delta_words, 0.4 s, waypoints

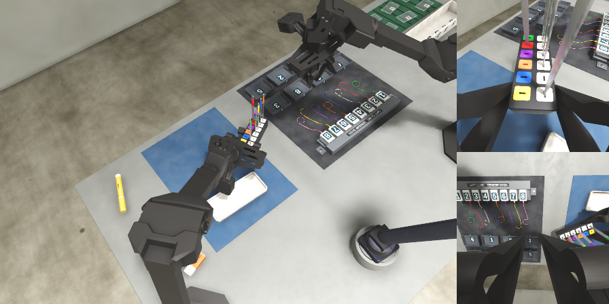R 163 642 630, -1 100 8, -76 4 -65, 21. L -3 813 559, 31 68 67, 90 1 -43, 45. Camera 888, -6 83 55, 100 7 0

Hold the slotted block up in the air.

R right 37 up 4 away 52 tipaway 1 ccw 7 tipright 1 open 1 L right 122 up 9 away 47 tipaway 1 cw 13 close 11
